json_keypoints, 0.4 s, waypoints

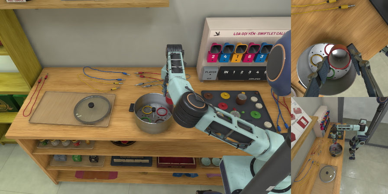R 469 356 177, 0 -1 -100, -49 -87 0, 55. Base. Camera -319 443 1006, 68 4 -73, 3 -100 -3
{"arm": {"points": [468.7, 356.6, 297.2, 487.6, 388.4, 177.1, 450.8, 323.2, 177.4]}, "base": [0.0, 0.0, 0.000]}

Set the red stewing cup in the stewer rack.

{"arm": {"points": [475.9, 391.5, 297.1, 496.1, 421.4, 177.4, 457.4, 362.8, 176.8]}}
